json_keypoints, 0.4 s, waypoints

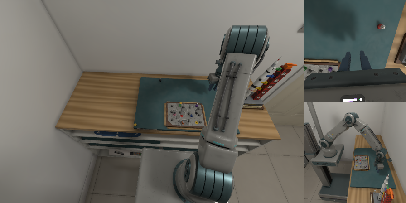R 595 -172 97, -1 1 -100, 17 -99 -1, 24. Base. Camera -5 158 755, 57 6 -82, 10 -99 0
{"arm": {"points": [595.8, -173.0, 216.7, 591.1, -150.3, 97.0, 598.5, -193.2, 96.5]}, "base": [0.0, 0.0, 0.000]}

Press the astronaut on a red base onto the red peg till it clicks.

{"arm": {"points": [662.9, -238.0, 206.0, 662.3, -215.5, 86.2, 662.7, -259.0, 85.9]}}
